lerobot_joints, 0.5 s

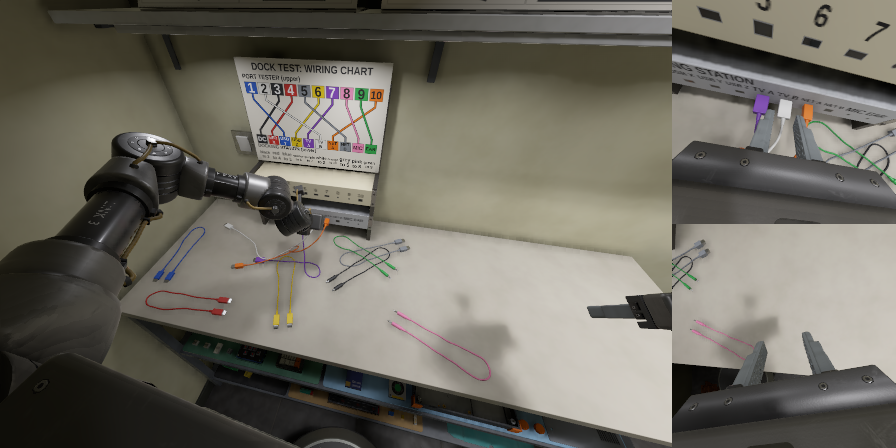R joints 127 71 -123 128 -64 -4 -55, 474 -399 244, 41 14 -90, 34 -94 1, 50. L joints 92 35 -120 97 -36 -43 -35, 682 270 107, 72 5 -69, 7 -100 0, 28. Torso joints 816. Base. Camera 130 24 657, 70 21 -69, 29 -96 0
{"right_j1.pos": 127.2, "right_j2.pos": 71.1, "right_j3.pos": -122.9, "right_j4.pos": 127.8, "right_j5.pos": -64.3, "right_j6.pos": -4.3, "right_j7.pos": -55.1, "right_grip.pos": 46, "left_j1.pos": 91.7, "left_j2.pos": 34.8, "left_j3.pos": -120.2, "left_j4.pos": 96.9, "left_j5.pos": -35.9, "left_j6.pos": -43.0, "left_j7.pos": -35.0, "left_grip.pos": 25, "t1.pos": 815.7, "forward.pos": 0.0, "left.pos": 0.0, "turn_left.pos": 0.0}

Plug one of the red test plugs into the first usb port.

{"right_j1.pos": 127.6, "right_j2.pos": 70.9, "right_j3.pos": -122.7, "right_j4.pos": 128.2, "right_j5.pos": -64.7, "right_j6.pos": -4.2, "right_j7.pos": -54.5, "right_grip.pos": 46, "left_j1.pos": 96.6, "left_j2.pos": 49.5, "left_j3.pos": -120.6, "left_j4.pos": 117.7, "left_j5.pos": -34.6, "left_j6.pos": -43.9, "left_j7.pos": -45.0, "left_grip.pos": 39, "t1.pos": 814.0, "forward.pos": 0.2, "left.pos": 0.0, "turn_left.pos": 0.0}
